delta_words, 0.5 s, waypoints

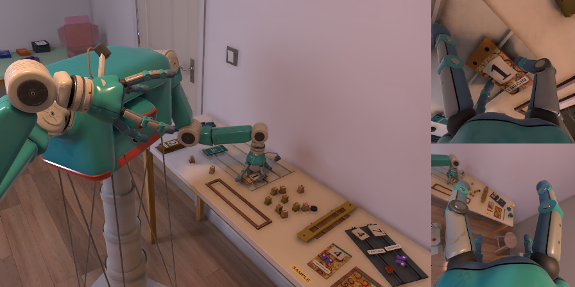R -101 278 609, 82 34 46, 44 15 -89, 126, tips 0 -73 123, 72 0 123, 0 72 123, -72 0 123. L 210 876 1250, -1 100 -1, 55 0 -84, 54, tips 0 34 123, 93 0 111, 0 -34 123, -93 0 112. Base. Camera 898, 2 50 87, 100 -5 0

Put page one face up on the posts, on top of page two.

R right 0 L right 0 close 16t500497499i501500500m500503500r500500500 B500500500
